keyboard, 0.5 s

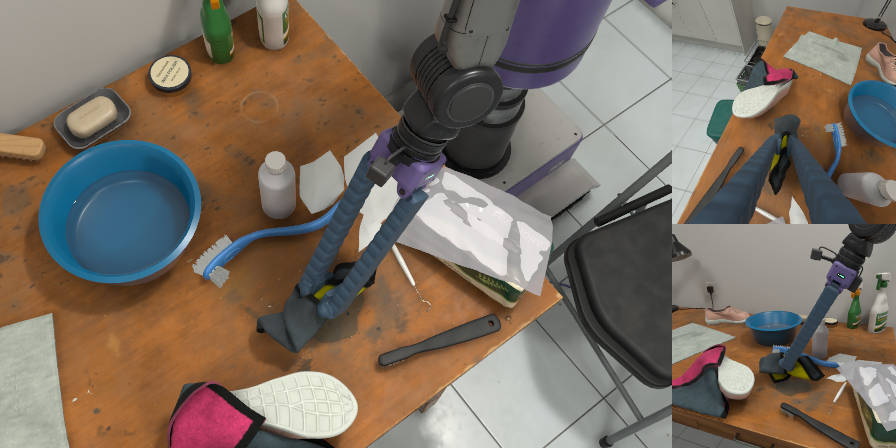R 17 1065 395, -35 89 -31, -67 0 75, 10. Camera 1153, 3 90 43, 100 -3 0

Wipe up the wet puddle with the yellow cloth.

> x5
